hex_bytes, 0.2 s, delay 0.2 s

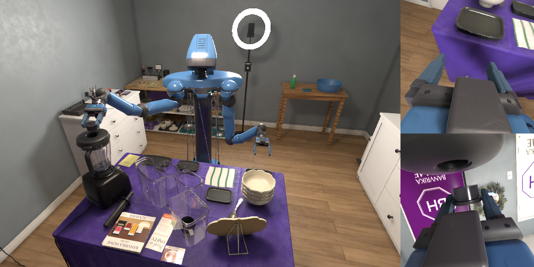R -569 517 1005, -2 39 -92, 100 0 -3, 60. L 439 965 1355, -13 48 -87, -99 0 15, 94. Base. Camera 1017, -1 50 87, 100 2 0

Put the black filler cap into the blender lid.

8008008008008008007788008008008008008000007FD7FD800
